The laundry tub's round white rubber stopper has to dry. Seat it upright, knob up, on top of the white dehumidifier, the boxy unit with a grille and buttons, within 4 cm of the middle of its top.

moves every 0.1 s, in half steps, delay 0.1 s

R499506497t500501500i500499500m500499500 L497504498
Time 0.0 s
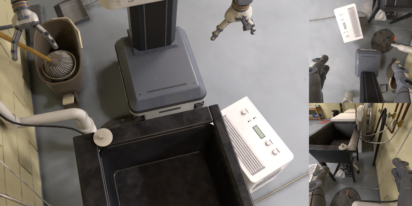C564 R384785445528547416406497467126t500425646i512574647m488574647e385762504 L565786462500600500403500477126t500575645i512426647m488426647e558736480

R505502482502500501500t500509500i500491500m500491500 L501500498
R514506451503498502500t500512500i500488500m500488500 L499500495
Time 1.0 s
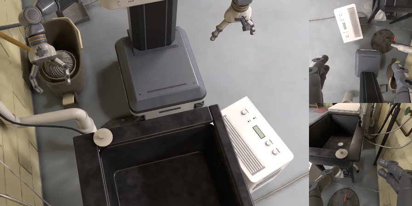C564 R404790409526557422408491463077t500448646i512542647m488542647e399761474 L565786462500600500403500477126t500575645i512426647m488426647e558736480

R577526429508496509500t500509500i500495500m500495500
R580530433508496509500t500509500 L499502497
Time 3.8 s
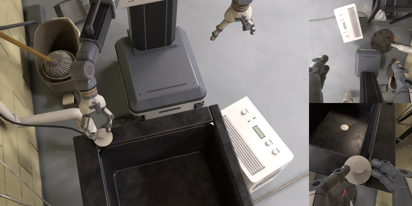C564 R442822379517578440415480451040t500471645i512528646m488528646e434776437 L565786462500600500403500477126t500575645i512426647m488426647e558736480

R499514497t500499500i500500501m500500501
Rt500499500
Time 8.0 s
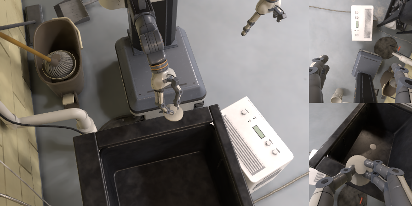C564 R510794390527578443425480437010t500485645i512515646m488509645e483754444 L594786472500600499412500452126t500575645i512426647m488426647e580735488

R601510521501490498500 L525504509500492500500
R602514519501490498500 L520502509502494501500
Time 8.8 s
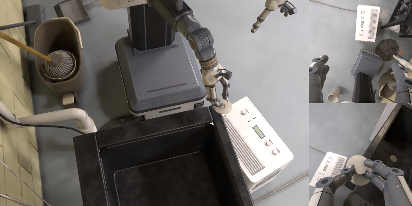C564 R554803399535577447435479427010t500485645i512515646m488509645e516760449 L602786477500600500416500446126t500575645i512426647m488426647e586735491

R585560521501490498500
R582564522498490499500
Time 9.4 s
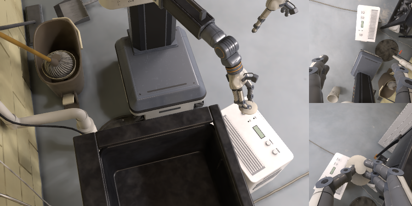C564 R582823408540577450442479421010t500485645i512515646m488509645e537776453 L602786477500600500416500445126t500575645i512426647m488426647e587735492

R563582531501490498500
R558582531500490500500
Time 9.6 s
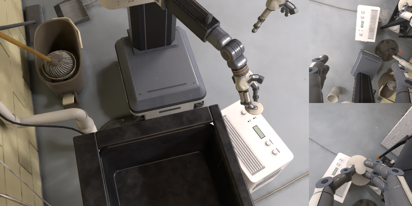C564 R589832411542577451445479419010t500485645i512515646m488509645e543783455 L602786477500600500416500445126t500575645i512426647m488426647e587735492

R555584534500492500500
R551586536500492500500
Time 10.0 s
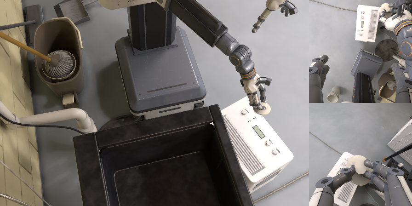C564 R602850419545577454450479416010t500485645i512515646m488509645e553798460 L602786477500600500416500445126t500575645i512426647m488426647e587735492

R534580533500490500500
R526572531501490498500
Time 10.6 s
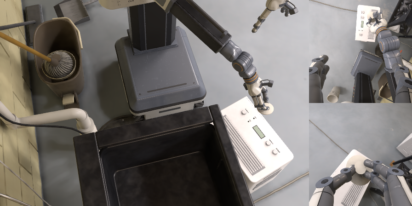C564 R611871429550576459460478411009t500485645i512515646m488509645e560817466 L602786477500600500416500445126t500575645i512426647m488426647e587735492

hold
hold
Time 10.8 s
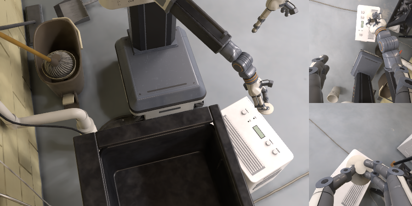C564 R611871429550576459460478411009t500485645i512515646m488509645e560818466 L602786477500600500416500445126t500575645i512426647m488426647e587735492

hold
hold
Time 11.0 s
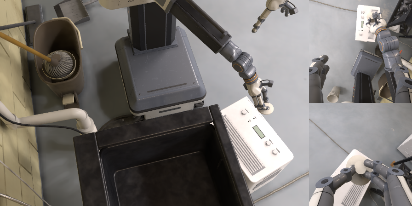C564 R611871429550576459460479411009t500485645i512515646m488509645e560818466 L602786477500600500416500445126t500575645i512426647m488426647e587735492

L497504494
hold
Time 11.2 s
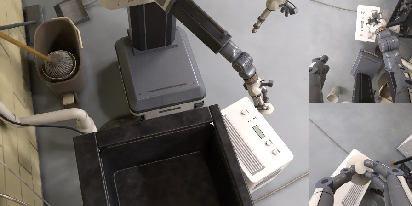C564 R611871429550576459460479411009t500485645i512515646m488509645e560818466 L602786477500600500416500445126t500575645i512426647m488426647e587735492

hold
hold
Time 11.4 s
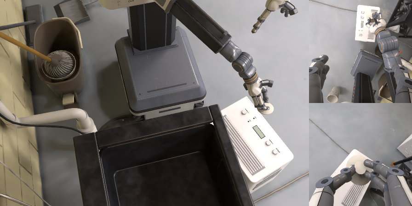C564 R611871429550576459460479411009t500485645i512515646m488509645e560818466 L602786476500600500416500445126t500575645i512426647m488426647e587735491

L499504497
R498510496e516498521 L499510497e519504532
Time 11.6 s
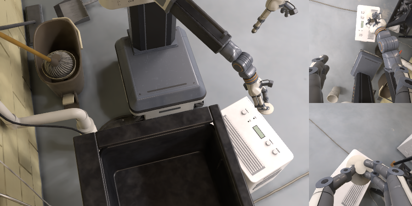C564 R611871429550576459460479411009t500485645i512515646m488509645e560818466 L602786476500600500416500445126t500575645i512426647m488426647e587735491

R498518496e516508521 L498518496e519512532
R499526497e515516522 L498526496e518522529
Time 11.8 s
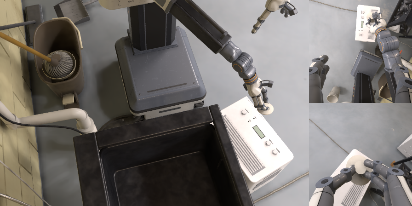C564 R611872429550576459460478411009t500485645i512515646m488509645e560818466 L602788476500600500416500445126t500575645i512426647m488426647e587736491

R499534497e515522522 L500534496e519528532
R498542496e515532522 L500542496e519536532
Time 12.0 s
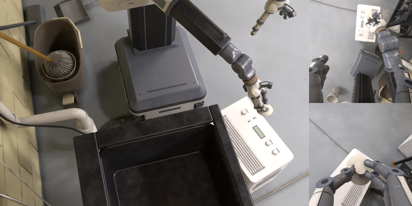C564 R611875429550576459460479411009t500485645i512515646m488509645e560821466 L602791476500600500416500445126t500575645i512426647m488426647e587739491

R498550499e515540522 L499550497e519544532
R499556497e515544522 L498554496e518548533
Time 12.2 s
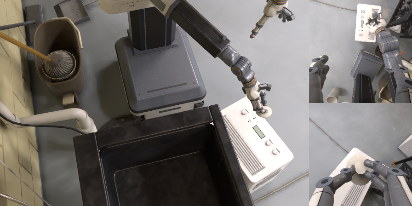C564 R611880429550576459460478411009t500485645i512515646m488509645e560825466 L602796476500600500416500445126t500575645i512426647m488426647e587743491

R499560497e516548521 L498558496e516550532
R498554496e514542520 L499554497e519548532
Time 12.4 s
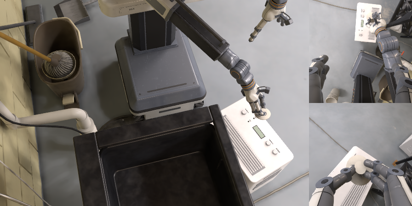C564 R611886429550576459460479411009t500485645i512515646m488509645e560831466 L602801476500600500416500445126t500575645i512426647m488426647e587749491

R497548498e513536521 L499548497e519542532
R498544499e513534521 L499544497e517540531
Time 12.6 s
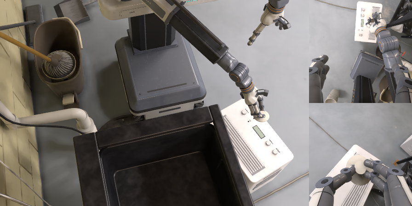C564 R611892429550576459460479411009t500485645i512515646m488509645e560837466 L602807476500600500416500445126t500575645i512426647m488426647e587755492

R499548497e514538520 L499548497e517544531
R499550497e514538520 L498550496e517544531
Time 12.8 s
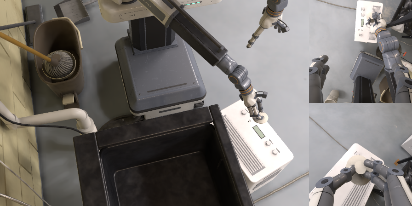C564 R611897429550576459460479411009t500485645i512515646m488509645e560842466 L602812476500600500416500445126t500575645i512426647m488426647e587759492

R498550496e514538520 L498548496e517544531
R498548499e512536519 L499548497e517542531
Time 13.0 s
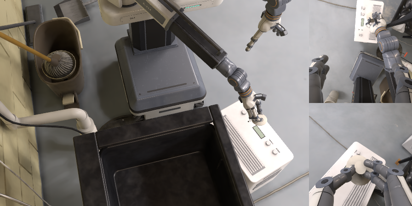C564 R611902429550576459460479411009t500485645i512515646m488509645e560847466 L602817476500600500416500445126t500575645i512426647m488426647e587765492

R498548499e512536519 L499548497e517542531
R499548497e512536519 L499548497e517542531
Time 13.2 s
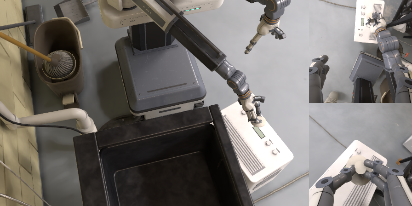C564 R611907429550576459460479411009t500485645i512515646m488509645e560852466 L602822476500600500416500445126t500575645i512426647m488426647e587770492

R498544496e512532519 L499544497e517538531
R498542499e512532519 L499542497e516538528
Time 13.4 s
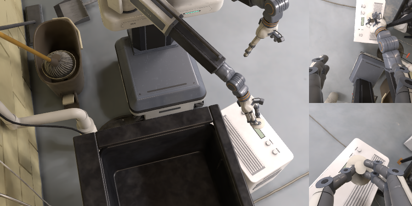C564 R611912429550576459460479411009t500485645i512515646m488509645e560857467 L602827476500600500416500445126t500575645i512426647m488426647e587775492

R498544499e512534519 L498544496e516540528
R499548497e513538517 L498548496e516542528
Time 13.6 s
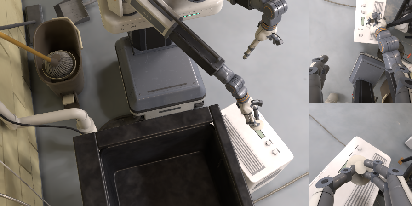C564 R611916429550576459460479411009t500485645i512515646m488509645e560861467 L602831476500600500416500445126t500575645i512426647m488426647e587779492

R499550497e513538517 L499550497e516544528
R499550497e511538518 L499548497e515542530
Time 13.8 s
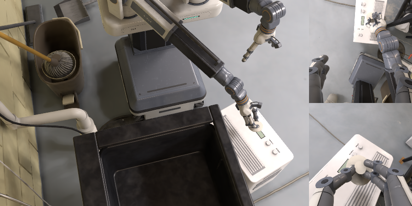C564 R611921429550576459460479411009t500485645i512515646m488509645e560866467 L602837476500600500416500445126t500575645i512426647m488426647e587784492

R498546499e511536518 L498546499e516540528
R497540498e511530518 L498540499e515536527
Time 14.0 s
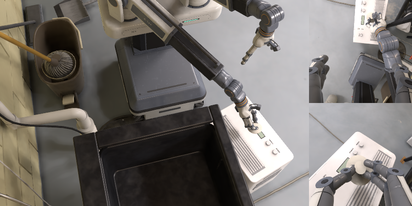C564 R611926429550576459460479411009t500485645i512515646m488509645e561871467 L602842476500600500416500445126t500575645i512426647m488426647e587789492

R498542499e512532516 L499542497e516538525
R499548497e512536516 L499546497e516542525
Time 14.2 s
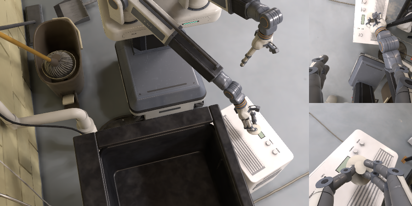C564 R611930429550576459460479411009t500485645i512515646m488509645e560876467 L602846476500600500416500445126t500575645i512426647m488426647e587793492

R499544497e512534516 L498544496e516540525
R499536497e512528516 L498536496e516532525
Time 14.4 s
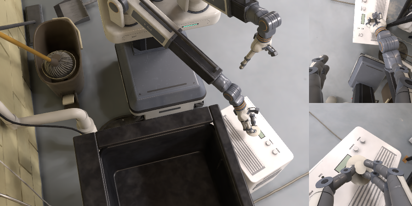C564 R611936429550576459460479411009t500485645i512515646m488509645e561881467 L602851476500600500416500445126t500575645i512426647m488426647e587798492

R498528499e509518517 L499528497e516524525
R498520499 L499520497
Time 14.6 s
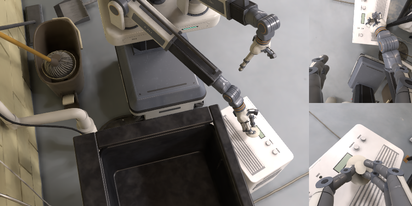C564 R611939429550576459460479411009t500485645i512515646m488509645e561885467 L602854476500600500416500445126t500575645i512426647m488426647e587802492

Re510500515 Le514504524
hold
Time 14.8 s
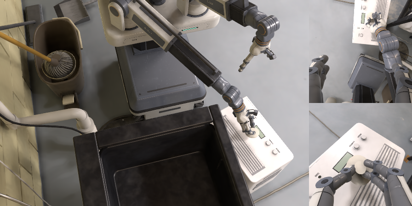C564 R611940429550576459460479411009t500485645i512515646m488509645e561886467 L602855476500600500416500445126t500575645i512426647m488426647e587804492

hold
hold
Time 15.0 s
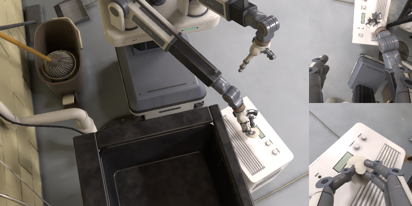C564 R611940429550576459460479411009t500485645i512515646m488509645e561887467 L602855476500600500416500445126t500575645i512426647m488426647e587805492

hold
R493522492503500502500
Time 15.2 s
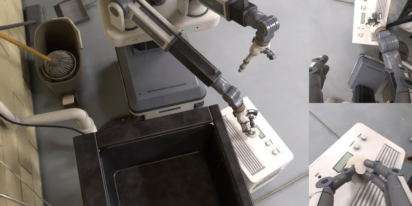C564 R611940429550576459460479411009t500485645i512515646m488509645e561887467 L602855476500600500416500445126t500575645i512426647m488426647e587804492

R490538485506500506500
R493542484508500507500
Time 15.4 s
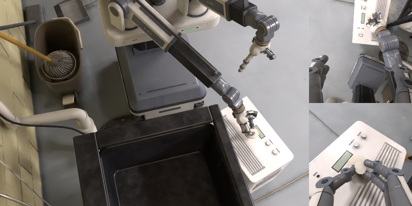C564 R610943428549578460460479411009t500485645i512515646m488509645e561888466 L602855476500600500416500445126t500575645i512426647m488426647e587805492

R493538489507500504500
R495532493503500502500
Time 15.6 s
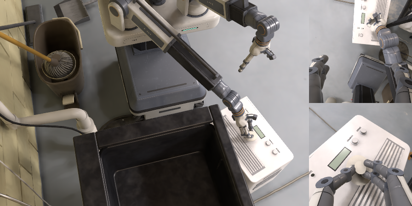C564 R610947427547580462461481410009t500485645i512515646m488509645e561890464 L602856476500600500416500445126t500575645i512426647m488426647e587805492

R496528495502500501500
R498524496
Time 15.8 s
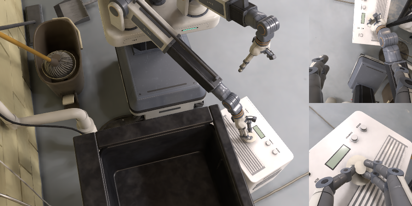C564 R609950427547580463461481410009t500485645i512515646m488509645e561893462 L602856476500600500416500445126t500575645i512426647m488426647e587805492

R498518496
hold
